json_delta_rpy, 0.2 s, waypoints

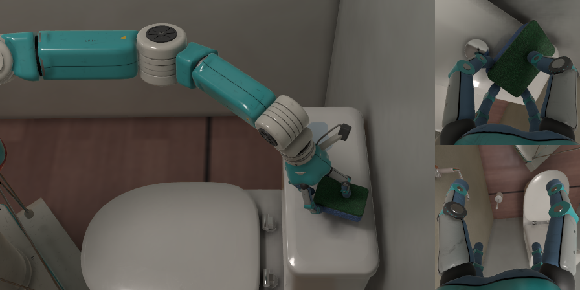R 418 19 258, 0 0 -100, 0 100 0, 126, tips 0 -73 123, 72 0 123, 0 72 123, -72 0 123. L 587 630 62, 34 21 -92, 77 49 40, 56, tips 0 45 123, 35 0 124, 0 -25 123, -36 0 124. Camera 924 192 1125, -44 28 -85, 62 78 -6

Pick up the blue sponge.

{"right": {"position": {"x": 0.1, "y": 0.1, "z": 0.2}, "rotation": {"roll": 0.0, "pitch": -0.1, "yaw": 0.0}}, "left": {"position": {"x": -45.8, "y": 29.6, "z": 7.4}, "rotation": {"roll": 0.0, "pitch": 0.1, "yaw": -4.5}, "thumb": {"thumb_x": 0.0, "thumb_y": -0.2, "thumb_z": 0.0}, "index": {"index_x": -6.0, "index_y": 0.0, "index_z": -1.5}, "middle": {"middle_x": 0.0, "middle_y": 0.1, "middle_z": 0.0}, "ring": {"ring_x": 6.9, "ring_y": 0.0, "ring_z": -1.5}}}
